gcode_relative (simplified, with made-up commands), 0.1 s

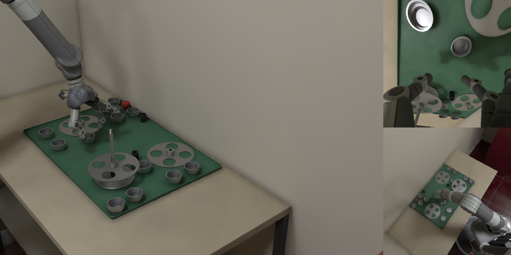R 523 221 97, 20 -14 -97, 65 76 2, 66, tips 0 -46 176, 30 125 157, 0 43 178, -30 125 157. Base. Camera 653 -1401 999, 13 86 -49, 99 -15 0

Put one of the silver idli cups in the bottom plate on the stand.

G91 G1 X-5.8 Y16.8 Z-7.4 A1.1 B1.2 C2.6 S67.0
